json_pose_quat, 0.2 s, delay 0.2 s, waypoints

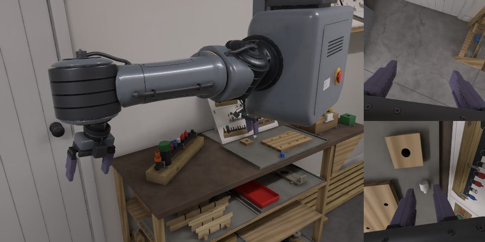R 390 -534 61, -5 -20 -98, 97 -24 0, 32. L 407 433 269, 31 16 -94, -15 -97 -21, 94. Base. Camera -290 824 692, 61 -71 -36, -77 -64 -5
{"right": {"position": [0.390, -0.534, 0.061], "rotation": [0.064, 0.784, 0.612, -0.082], "gripper": 0.032}, "left": {"position": [0.407, 0.433, 0.269], "rotation": [0.092, -0.981, 0.088, -0.148], "gripper": 0.094}, "base": [0.000, 0.000, 0.000]}

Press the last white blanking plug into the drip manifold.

{"right": {"position": [0.390, -0.532, 0.025], "rotation": [0.064, 0.785, 0.610, -0.082]}, "left": {"position": [0.405, 0.432, 0.270]}}
